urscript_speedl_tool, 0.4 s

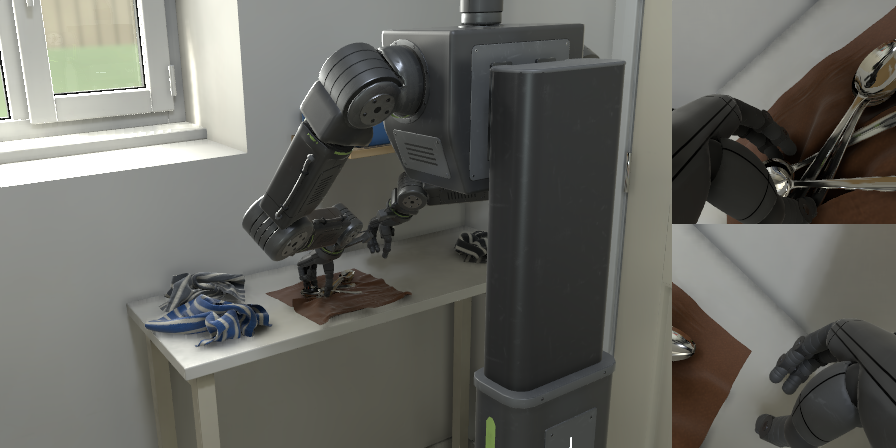R 88 558 1635, -4 100 6, -53 -7 84, 25, tips 13 20 104, 20 58 105, 5 58 105, -8 34 55, -18 33 50. L -56 604 1517, 0 100 0, 65 0 -76, 36, tips 13 -15 104, 20 -63 105, 5 -65 105, -8 -34 50, -18 -34 46. Base. Camera 1420, -1 29 96, 100 3 0

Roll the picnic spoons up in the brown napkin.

speedl(in_tool([0.000, 0.000, 0.000, 0.00, 0.00, 0.00]), a=5) # right
rq_move(175) # right
set_thumb([0.000, 0.000, 0.000]) # right
set_index([0.000, 0.000, 0.000]) # right
set_middle([0.000, 0.000, 0.000]) # right
set_ring([0.000, 0.000, 0.000]) # right
set_little([0.000, 0.000, 0.000]) # right
speedl(in_tool([0.000, 0.000, 0.000, 0.00, 0.00, 0.00]), a=5) # left
rq_move(126) # left
set_thumb([0.000, 0.005, 0.001]) # left
set_index([0.000, -0.006, 0.001]) # left
set_middle([0.000, -0.004, 0.001]) # left
set_ring([-0.001, 0.001, 0.007]) # left
set_little([-0.001, 0.001, 0.004]) # left
set_base([0.000, 0.000, 0.000])
